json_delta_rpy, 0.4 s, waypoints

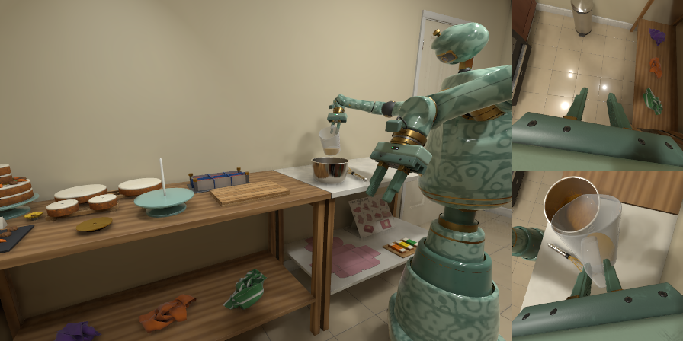R 553 -420 1110, 10 42 -90, 98 -20 1, 22. L 328 573 1039, 36 37 -85, 72 -70 0, 36. Base. Camera 362 1166 1222, 41 -88 -22, -91 -42 -3

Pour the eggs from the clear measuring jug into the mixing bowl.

{"right": {"position": {"x": -8.7, "y": -19.4, "z": -4.0}, "rotation": {"roll": -14.2, "pitch": 3.0, "yaw": 10.9}, "grip": 0.00}, "left": {"position": {"x": -0.5, "y": -0.7, "z": -1.0}, "rotation": {"roll": 0.4, "pitch": -0.2, "yaw": 0.5}}, "base": {"forward": 0.4, "left": 0.2, "turn_left": 0.0}}
